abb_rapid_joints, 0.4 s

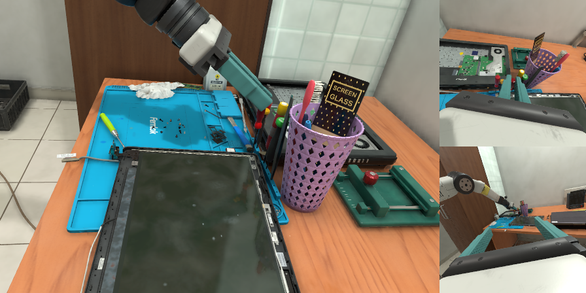R joints 18 40 1 123 87 77 13, 562 -24 256, 30 95 -7, 95 -30 1, 110. L joints 23 67 -35 56 95 16 -77, 803 686 124, 67 43 -61, 54 -84 0, 11. Camera 1041 243 343, -48 69 -54, 77 62 12
T_ROB_R: MoveAbsJ [18.1,40.4,0.5,123.1,86.6,77.3,13.5], vmax, fine, tool0;
T_ROB_R: g_MoveTo 110.0;
T_ROB_L: MoveAbsJ [23.1,67.1,-34.7,56.4,95.2,16.3,-76.5], vmax, fine, tool0;
T_ROB_L: g_MoveTo 10.9;

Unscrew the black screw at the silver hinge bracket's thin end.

T_ROB_R: MoveAbsJ [18.1,40.4,0.5,123.2,86.6,77.3,13.5], vmax, fine, tool0;
T_ROB_L: MoveAbsJ [32.3,70.1,-32.1,45.9,90.2,36.3,-86.8], vmax, fine, tool0;
T_ROB_L: g_MoveTo 0.0;
